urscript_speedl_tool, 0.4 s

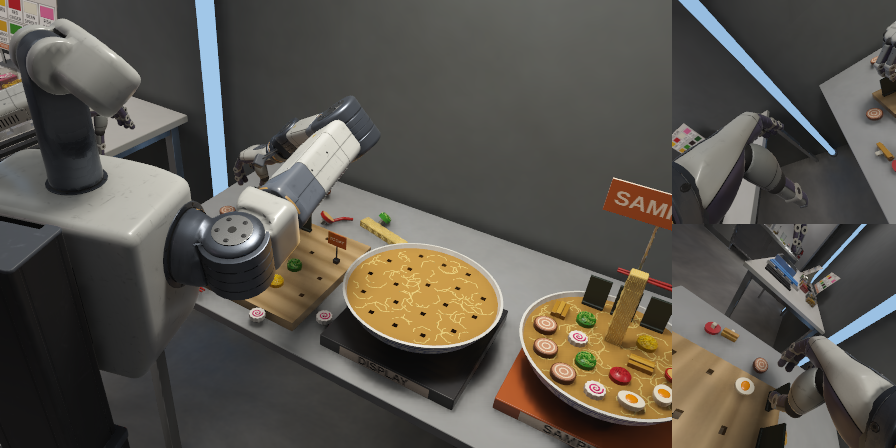R -188 777 1314, -14 98 14, -80 -19 57, 40, tips 15 20 124, 23 74 125, 6 74 125, -10 40 66, -22 39 59. L -511 658 1315, 7 98 19, -35 21 -91, 96, tips 15 12 123, 21 -105 124, 4 -105 125, -13 -106 122, -28 -104 102. Base. Camera 888, 2 56 83, 100 -3 0

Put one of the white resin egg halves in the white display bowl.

speedl(in_tool([0.056, -0.001, 0.117, 0.40, 0.11, -0.10]), a=5) # right
rq_move(149) # right
set_thumb([0.000, 0.000, 0.000]) # right
set_index([0.000, 0.000, 0.000]) # right
set_middle([0.000, 0.000, 0.000]) # right
set_ring([0.000, 0.000, 0.000]) # right
set_little([0.000, 0.000, 0.000]) # right
speedl(in_tool([0.000, 0.000, 0.000, 0.00, 0.00, 0.00]), a=5) # left
rq_move(0) # left
set_thumb([0.000, 0.000, 0.000]) # left
set_index([0.000, 0.000, 0.000]) # left
set_middle([0.000, 0.000, 0.000]) # left
set_ring([0.000, 0.000, 0.000]) # left
set_little([0.000, 0.000, 0.000]) # left
set_base([0.000, 0.000, 0.000])
